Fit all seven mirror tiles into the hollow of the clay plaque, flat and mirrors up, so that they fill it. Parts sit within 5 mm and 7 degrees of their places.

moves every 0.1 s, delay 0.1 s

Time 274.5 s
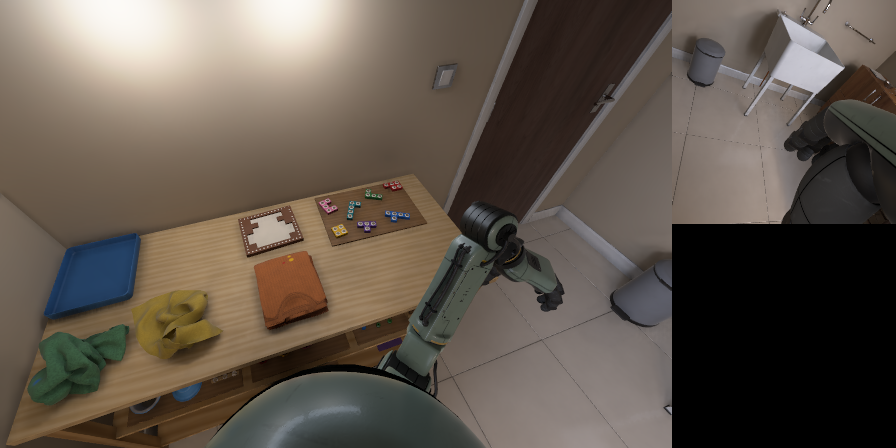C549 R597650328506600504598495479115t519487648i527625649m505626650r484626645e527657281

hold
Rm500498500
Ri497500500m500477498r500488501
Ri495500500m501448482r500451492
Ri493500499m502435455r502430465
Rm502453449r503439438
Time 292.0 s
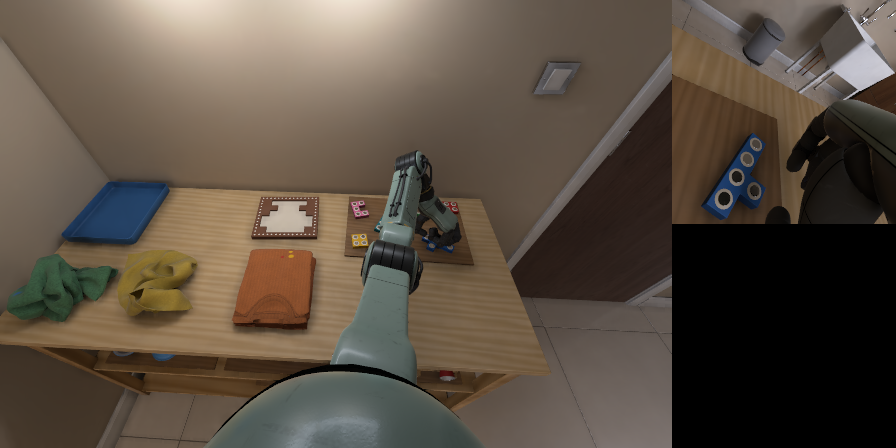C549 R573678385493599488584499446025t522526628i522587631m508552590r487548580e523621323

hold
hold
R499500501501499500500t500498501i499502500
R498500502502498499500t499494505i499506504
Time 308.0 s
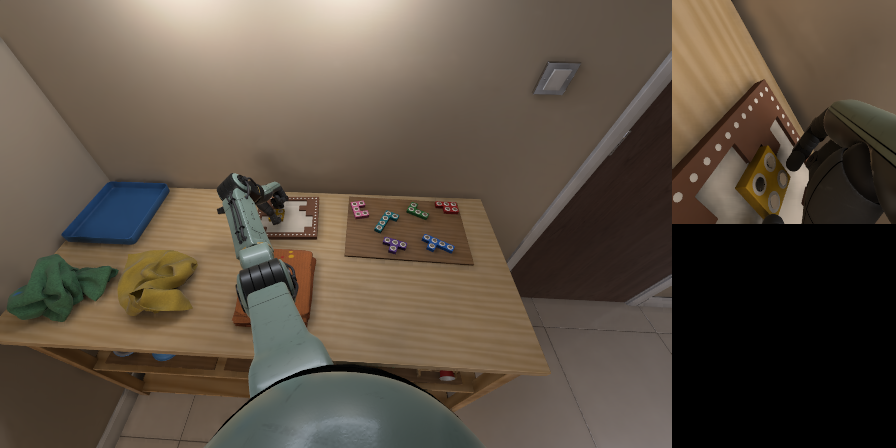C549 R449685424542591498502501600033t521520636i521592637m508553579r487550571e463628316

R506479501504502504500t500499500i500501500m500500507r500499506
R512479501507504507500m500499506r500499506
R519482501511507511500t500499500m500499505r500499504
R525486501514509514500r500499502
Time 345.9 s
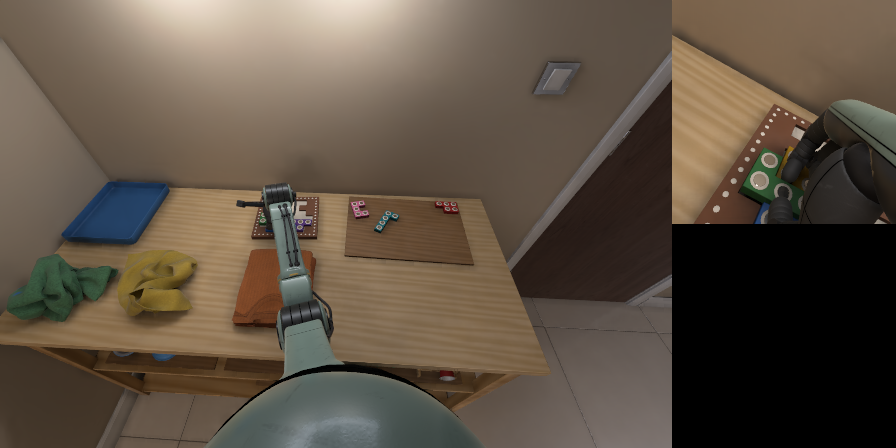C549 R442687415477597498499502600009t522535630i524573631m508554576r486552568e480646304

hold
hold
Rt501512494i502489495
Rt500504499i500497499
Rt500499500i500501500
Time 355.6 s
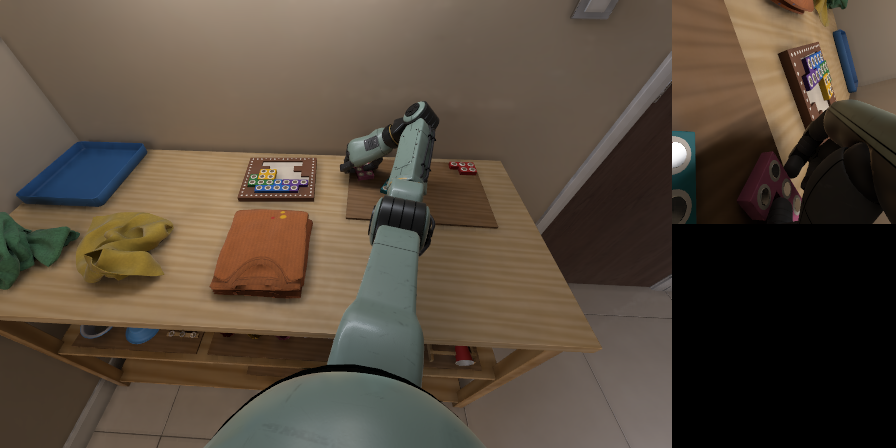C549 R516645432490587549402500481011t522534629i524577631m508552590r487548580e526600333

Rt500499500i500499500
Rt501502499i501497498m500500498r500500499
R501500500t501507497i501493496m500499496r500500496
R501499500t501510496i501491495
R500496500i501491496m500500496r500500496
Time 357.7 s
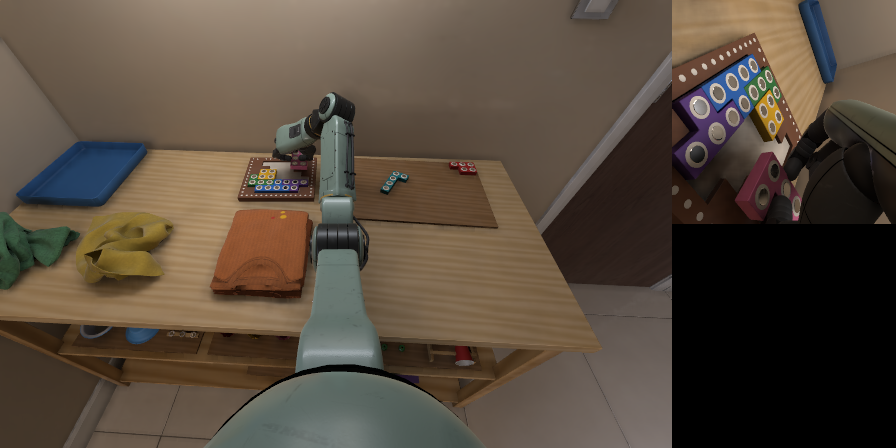C549 R465637436498586551400498499009t523535629i524574631m508553576r487552567e497615331

R494502500
R499500500500500500500
hold
hold
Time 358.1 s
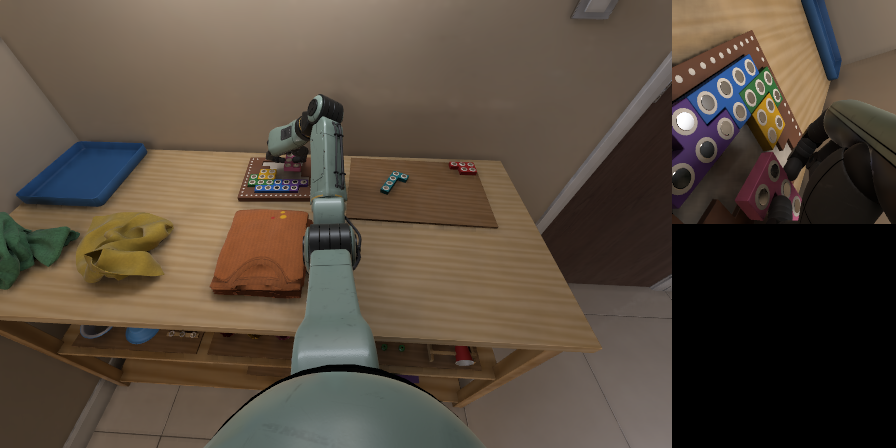C549 R461639436500587550400500501009t523535629i524574631m508553576r487552567e494615331

hold
R499501499
R499503498499500499500
R498504498498499498500
R498504498499499498500
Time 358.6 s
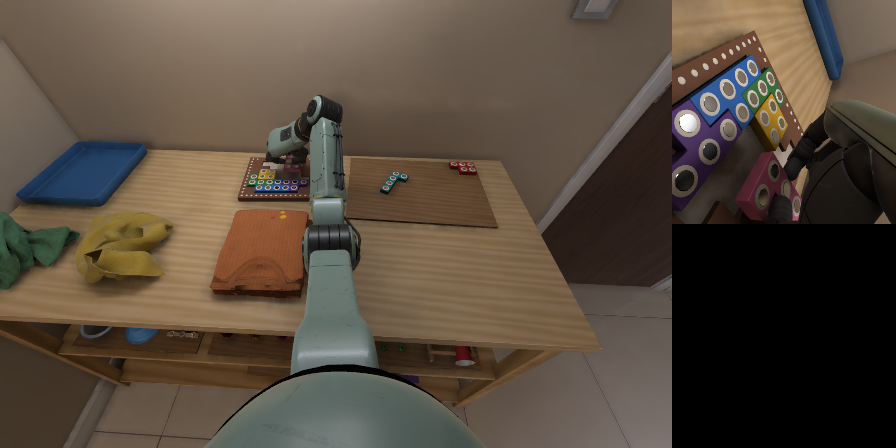C549 R461640436501587549400501500009t523535629i524574631m508553576r487552567e494615331

R500505499
R501506500t500510496m500501500
R501505500
R500505500
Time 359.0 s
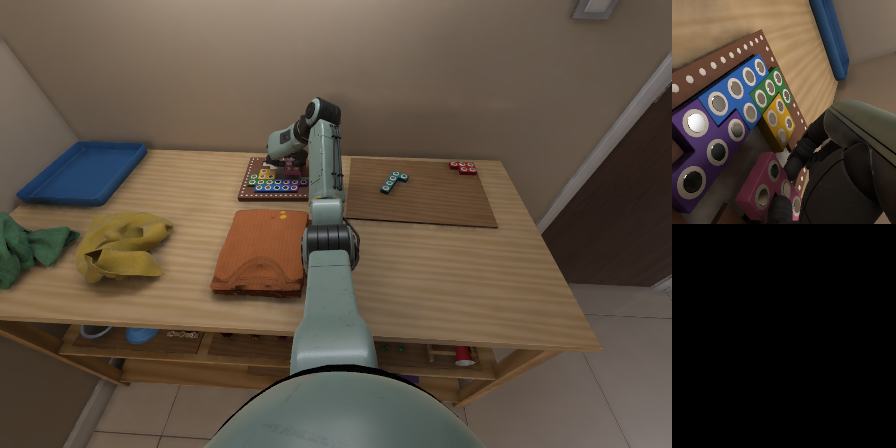C549 R461642435502587549400502500009t523535629i524574631m508554576r487552567e493616330

R500504500
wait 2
R500500500
hold
Rt500506497i501494497
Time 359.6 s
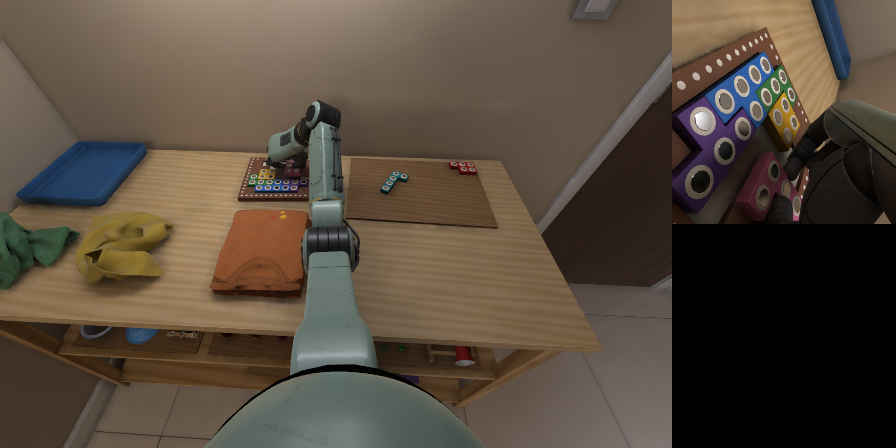C549 R461644436502587549400502500009t522536629i524574631m508554576r487552567e493616330

Rt500501500i500499500
R500499500t500499500i500501500
hold
Rt500498500i500501500
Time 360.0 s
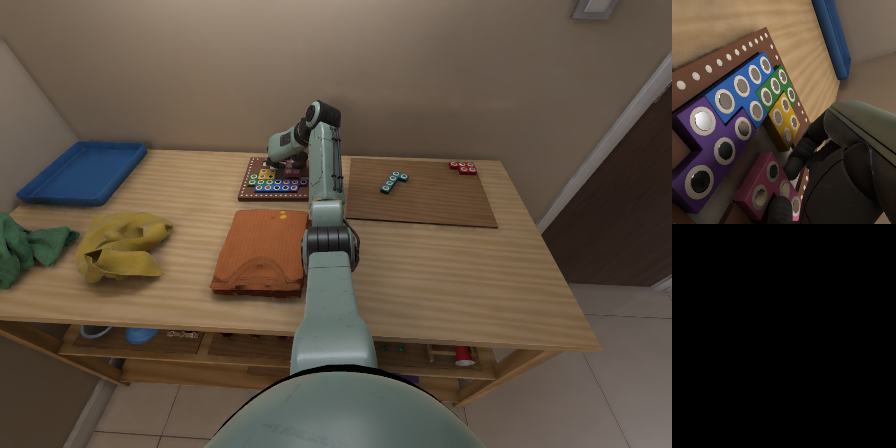C549 R461643436502587549400502500011t522535629i524576631m508554576r487552567e493616330

hold
Rt500496500i499504500m500500501r500500501
Rt500493501i499509499m500499506r500498505
Rt500491501i499511499m500498509r500499506
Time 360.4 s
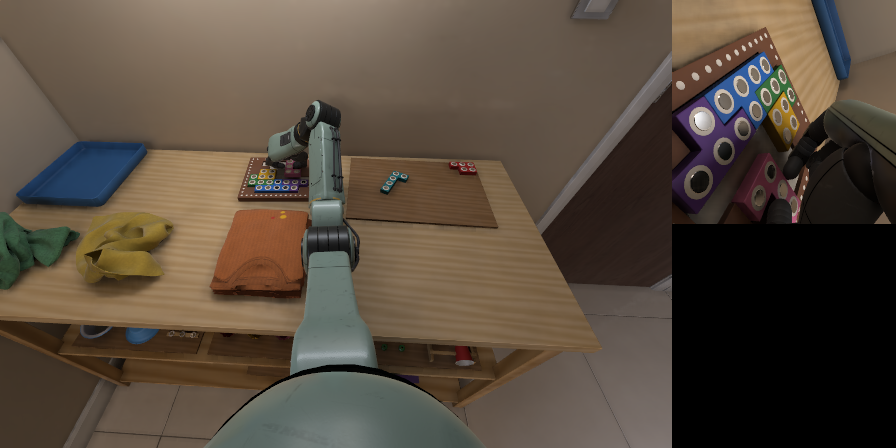C549 R461643436502587549400502500017t522530629i523580631m508554577r487551569e493616330

Rt498489504i498511501m500498509r500499506
Rt496490508i498510506m500500507r500499507
Rt496494506m500500505
Rt500498503r500499504
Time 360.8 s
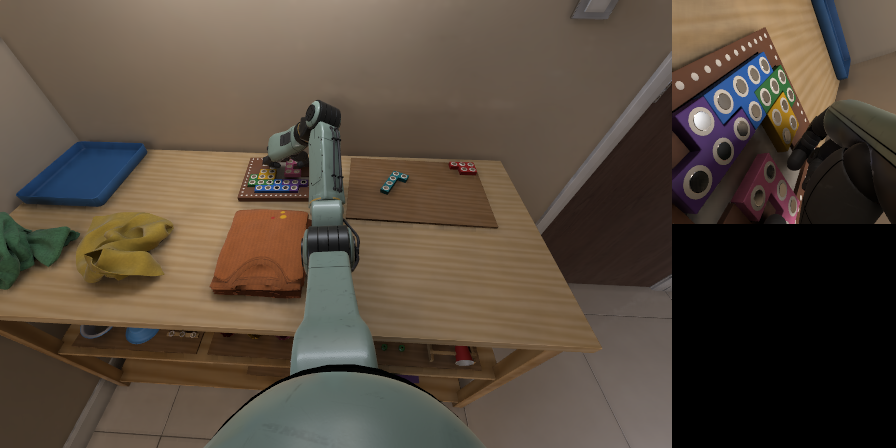C549 R461643436502587549400502500033t519520635i521592635m508552587r487549576e493616330

Rt501498501r500499502
Rt501498500
R501501500t500498500
hold
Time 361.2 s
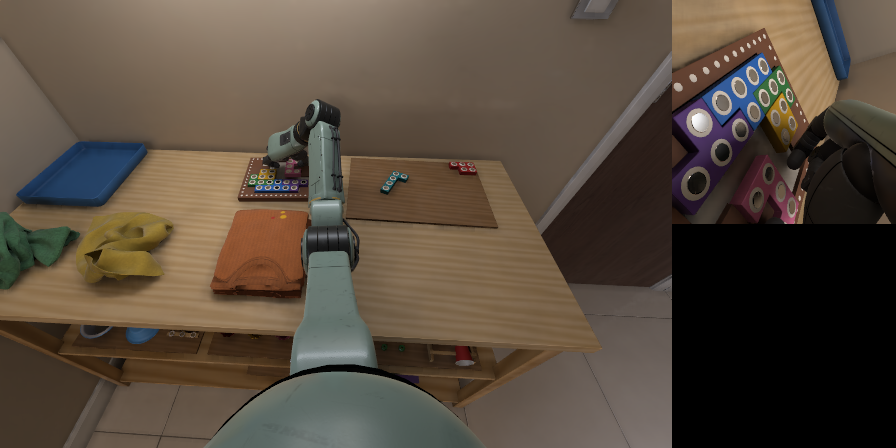C549 R461643436502587549400502500035t519519636i521594637m508552589r487548579e493616330

R501500500t502498500
R500498500t502499500
R500493500t503499500
R500488500t501501500
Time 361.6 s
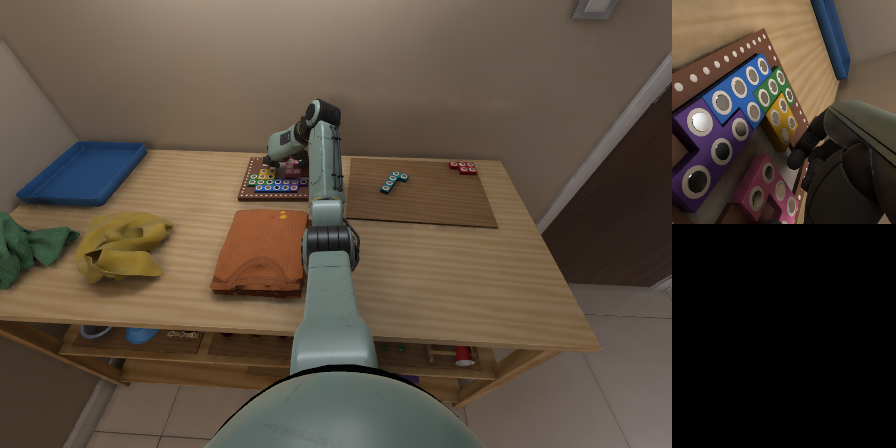C549 R461642435502587549400502500036t521517635i521594637m508552589r487548579e493615331

R501483500
R505480500
R513479500499501501500
R523480500499503503500
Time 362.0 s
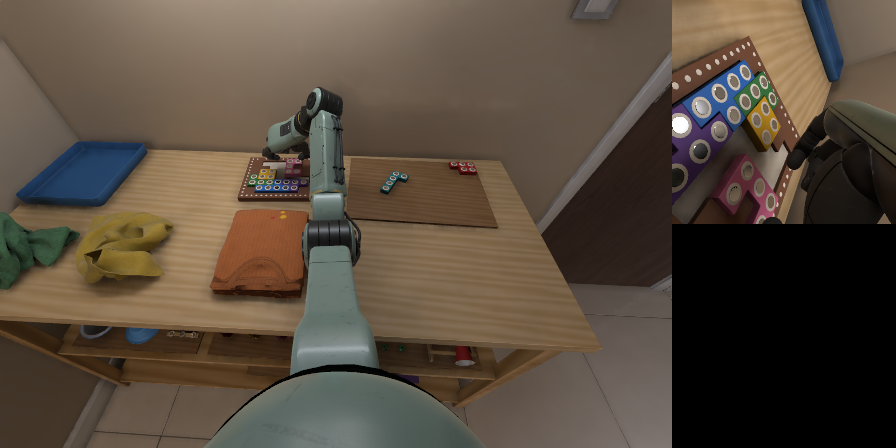C549 R462634435502587549400502500035t521519635i521594637m508552589r487548579e494613332

R535482500500505504500
R546487499501507505500
R555493500503509506500
R561497500503511506500
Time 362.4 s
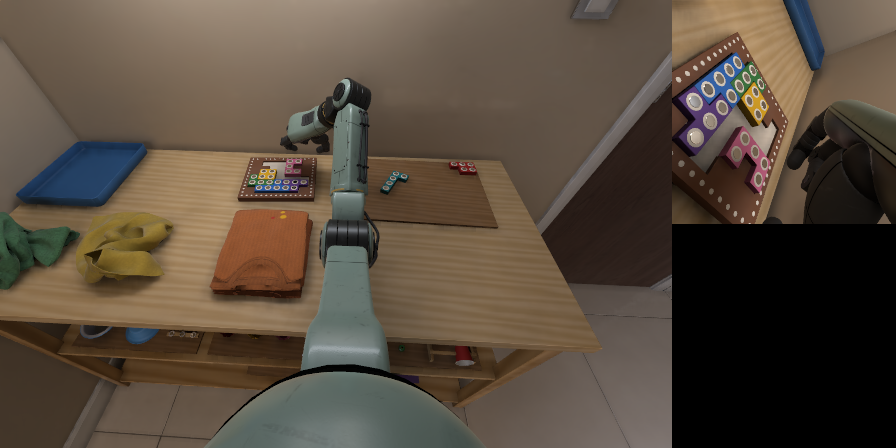C549 R479627435500587550401495509035t521519635i521594637m508552589r487548579e502613332

R564499500503513506500
R564500500504514506500
R564501499503515505500
R564500499502517505500
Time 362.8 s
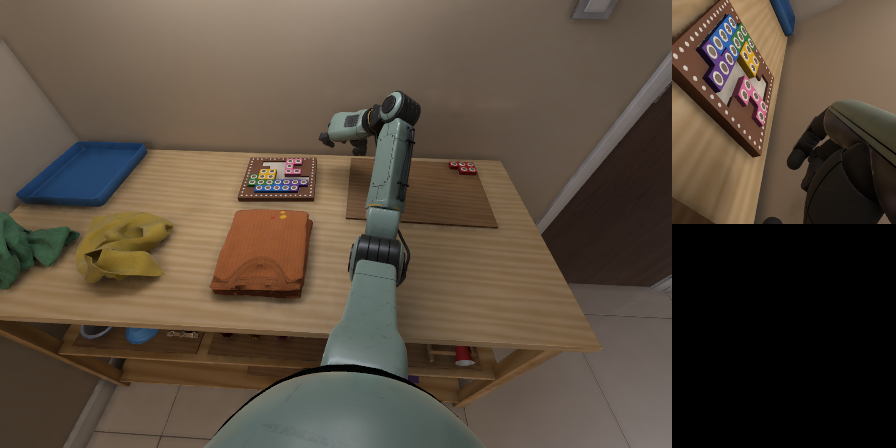C549 R508627435503584554405485528035t521519635i521594637m508552589r487548579e517619326

R564500500501518505500
R564501500501519505500
R564501499502520506500
R564501499503521507500
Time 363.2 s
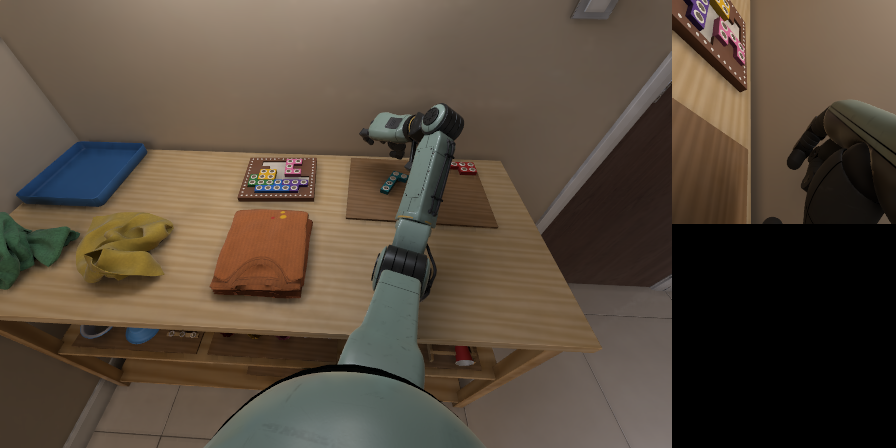C549 R537627434511584554419476553035t521519635i521594637m508552589r487548579e528622321

R564502499503522507500
R564504499502523506500
R564506500499525505500
R563508500495527503500
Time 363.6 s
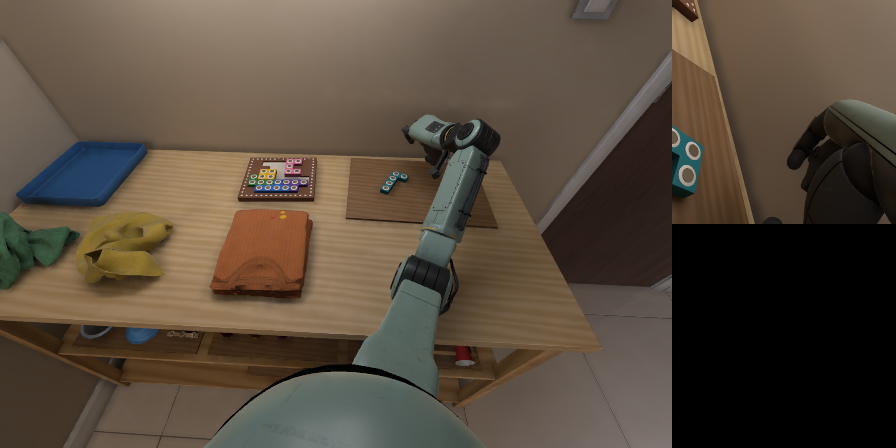C549 R570629433521585549448467579035t521519635i521594637m508552589r487548579e539623315

R562510500490530500500
R557512501487530497500
R546509502487527494500
R537508501487523492500
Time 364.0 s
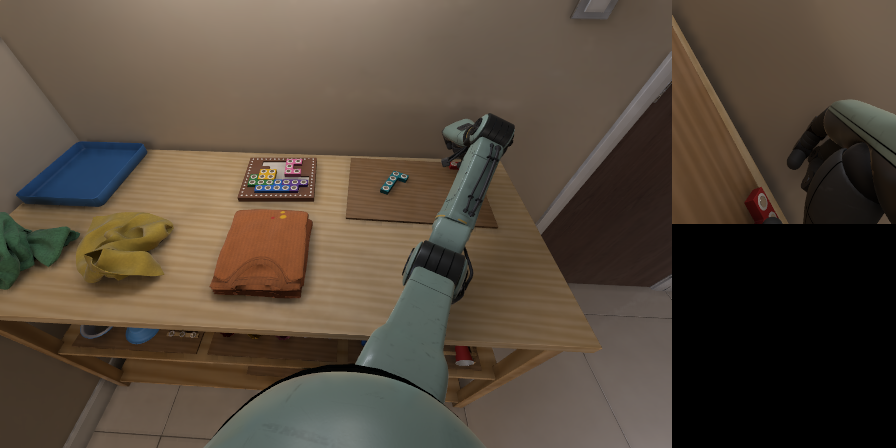C549 R593634432535590525483480597035t521519635i521594637m508552589r487548579e542616318

R530506501488519491500
R524505501490516491500
R515503501493511492500
R506501501496506495500
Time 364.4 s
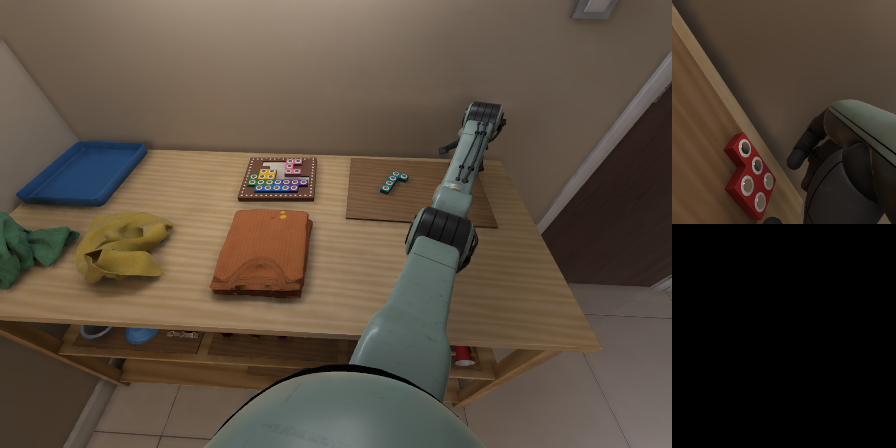C549 R608637431549587497510498600035t521519635i521594637m508552589r487548579e542599327

R501500501498502497500
hold
hold
hold
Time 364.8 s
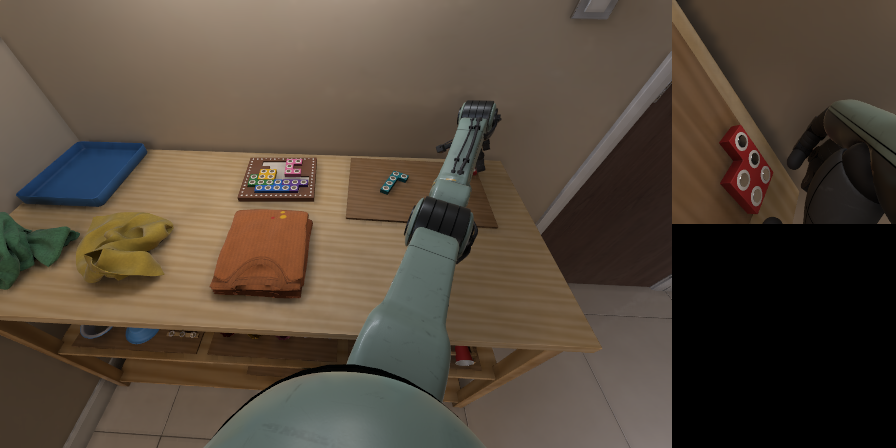C549 R608637431551586494512500599035t521519635i521594637m508552589r487548579e541597328

hold
hold
R499500500
hold
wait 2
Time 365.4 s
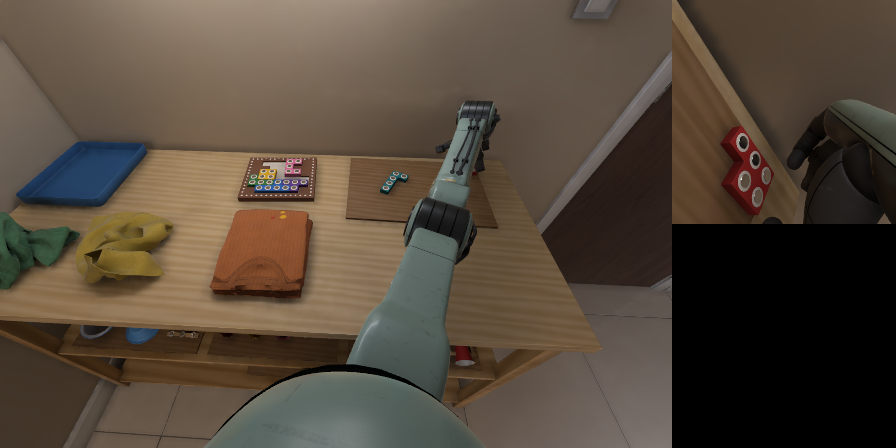C549 R608637431551586494512500599035t521519635i521594637m508552589r487548579e541597327

R500503502500499500500
R501507503500498500500
R501512503500498500500
R500516502
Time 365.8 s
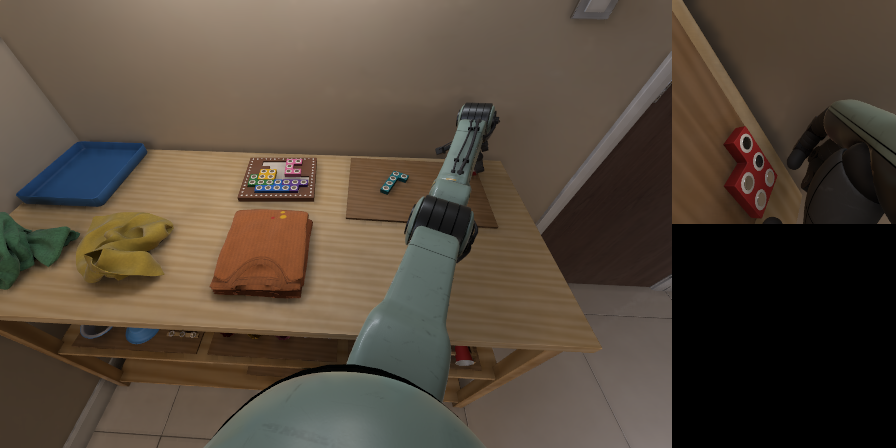C549 R608639432551586495510500600035t521519635i521594637m508552589r487548579e541596328

R500514501500499499500
R500509500
R500504500500500500500
hold
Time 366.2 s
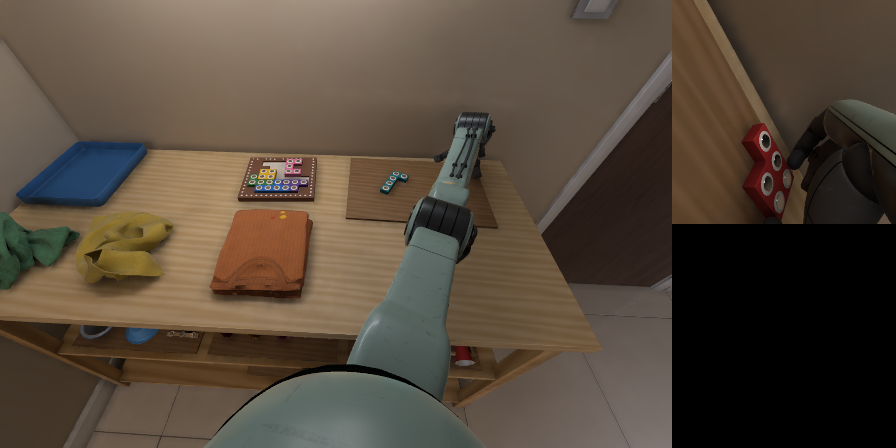C549 R608644432552586495509500600035t521519635i521594637m508552589r487548579e541597328

hold
hold
R500502500t500502497i500498497
R501503500t501505493i501495494
hold
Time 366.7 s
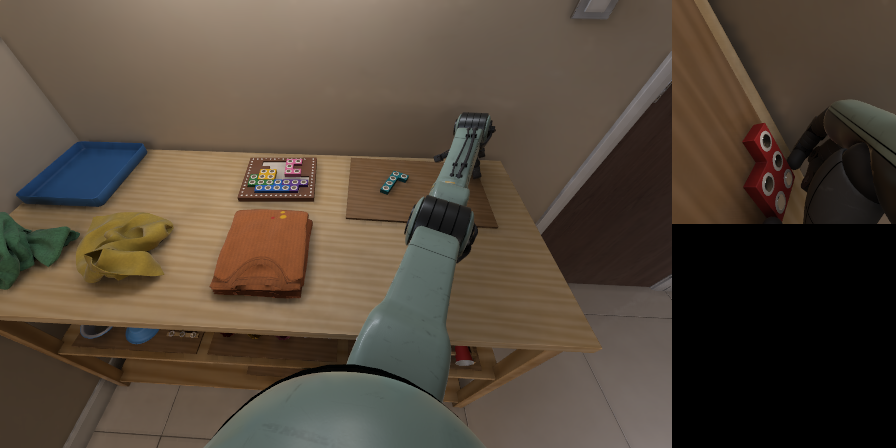C549 R608645432552586495509500600033t521520634i521592635m508552589r487548579e541596328

Rt501504496i501496497
R500500500t499500503i500499501
Rt499504503i500495500m500500497r500501498
Rt500508501i501490498m500500496r500500496
